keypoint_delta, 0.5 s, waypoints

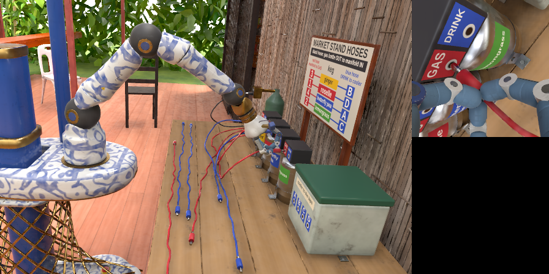R 268 425 1024, 63 78 3, -78 63 -4, 3, tips 0 -8 128, 10 3 133, -10 3 133. Base. Camera 606, 3 36 93, 100 -7 0

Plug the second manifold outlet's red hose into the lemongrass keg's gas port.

R506502502496503500504497500t500502500i487495490m513495490 B500500500
